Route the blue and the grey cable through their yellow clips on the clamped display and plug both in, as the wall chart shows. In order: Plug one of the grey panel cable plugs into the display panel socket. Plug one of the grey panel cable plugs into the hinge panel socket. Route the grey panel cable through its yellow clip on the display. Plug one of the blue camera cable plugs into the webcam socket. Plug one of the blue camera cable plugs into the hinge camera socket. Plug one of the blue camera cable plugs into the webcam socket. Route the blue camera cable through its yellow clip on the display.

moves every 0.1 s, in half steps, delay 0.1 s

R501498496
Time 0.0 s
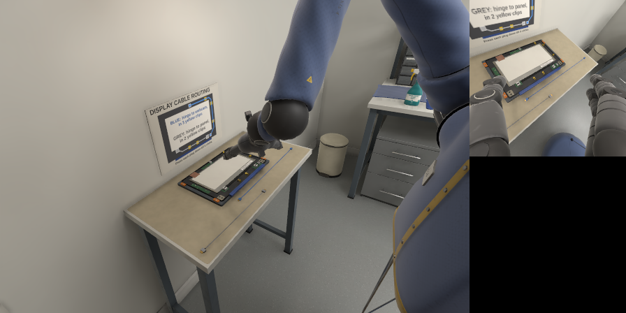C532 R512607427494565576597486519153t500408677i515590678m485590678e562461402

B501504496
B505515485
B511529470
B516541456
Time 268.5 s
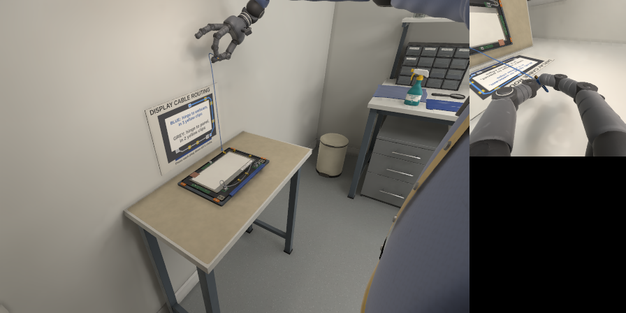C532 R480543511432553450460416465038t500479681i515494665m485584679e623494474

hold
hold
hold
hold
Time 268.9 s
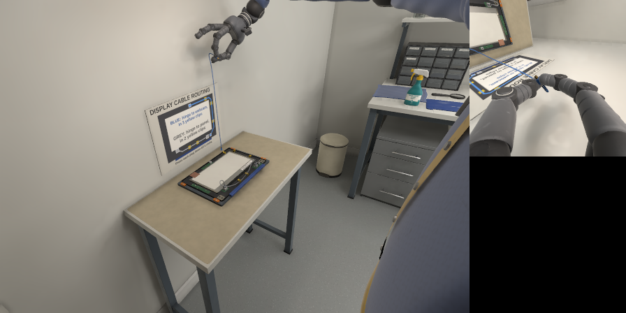C532 R480543511432553450460416465038t500479681i515494665m485584679e623494474

hold
hold
hold
hold
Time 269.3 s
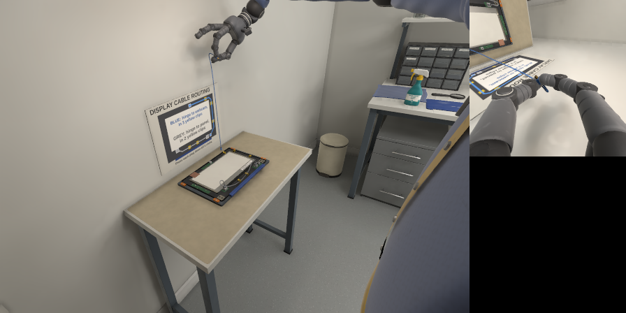C532 R480543511432553450460416465038t500479681i515494665m485584679e623494474

hold
hold
hold
hold
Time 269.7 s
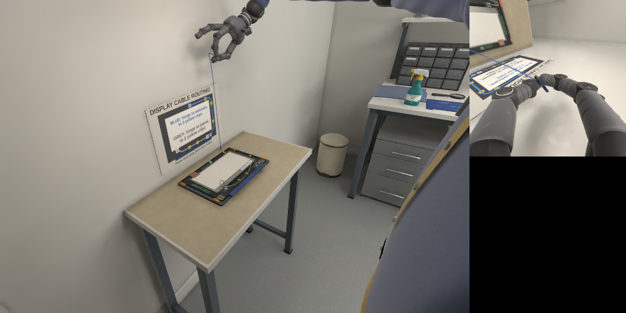C532 R480543511432553450460416465038t500479681i515494665m485584679e623494474

hold
hold
hold
hold
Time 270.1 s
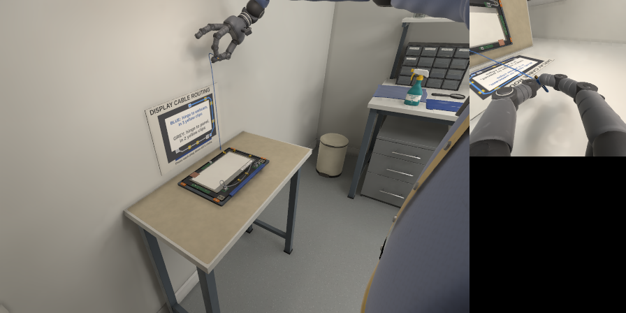C532 R480543511432553450460416465038t500479681i515494665m485584679e623494474

hold
hold
hold
hold
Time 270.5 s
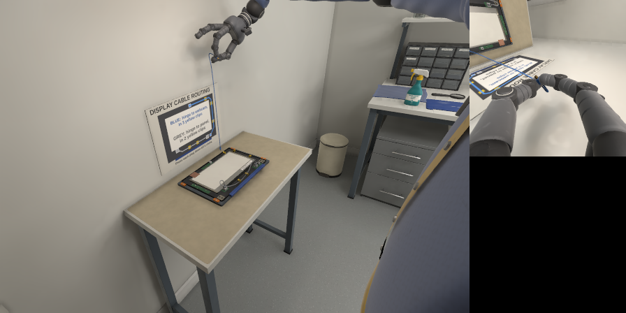C532 R480543511432553450460416465038t500479681i515494665m485584679e623494474

hold
R500526494e495510502
R501554492e497526503
R508568486e509538505
R515564478e520542503
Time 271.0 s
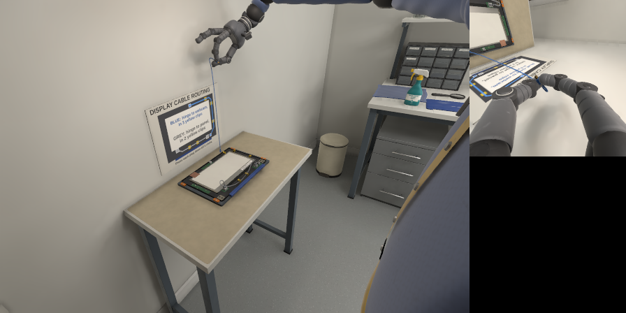C532 R480548511432554450460416464038t500479681i515494665m485584679e623496474

R529560464e540542501
R540560453e555544498
R545560445e562544494
R547562439499500502500e566540489
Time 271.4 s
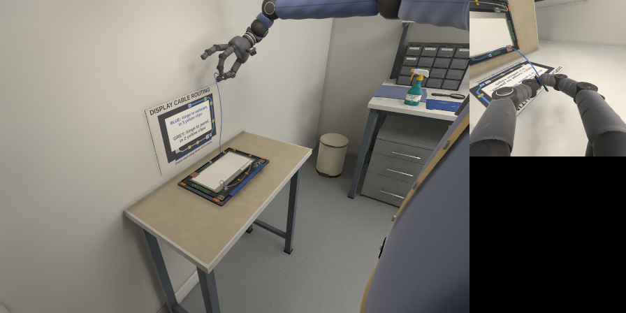C532 R485562505432554450460416464038t500479681i515494665m485584679e633504474

R549564440
R549568440
R549572440
R548570437
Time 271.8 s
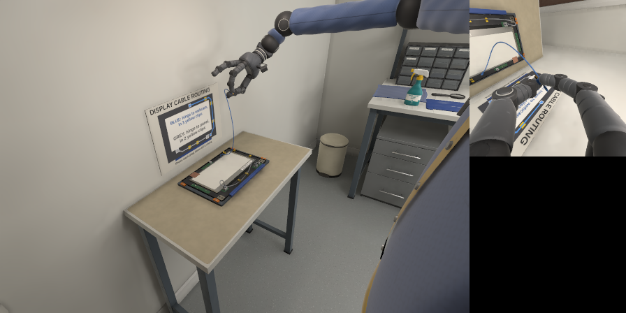C532 R495576493432553450460416464038t500479681i515494665m485584679e648512471

R550572438
R550572438
R549572440
R548572437e546522481
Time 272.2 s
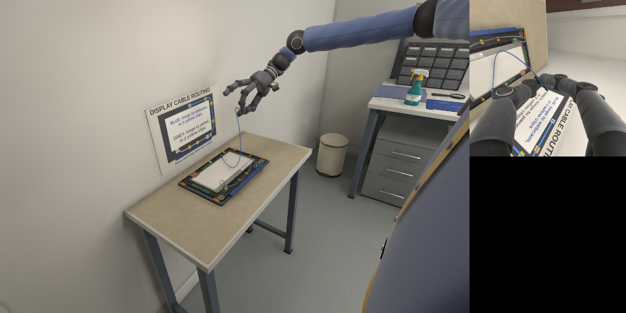C532 R505592480432553450460416464038t500479681i515494665m485584679e660519467

R550572438e543516482
R549572440e542516480
R549572440e537520482
R549572440e534518483
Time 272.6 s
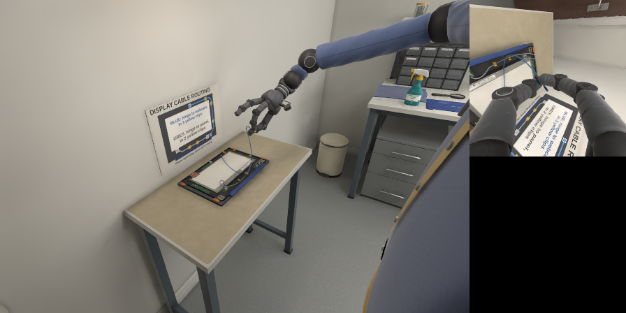C532 R516610467432553450460416464038t500479681i515494665m485584679e672523462

R548572437e535516481
R547572439e530516484
R547572439e525516486
R545570440
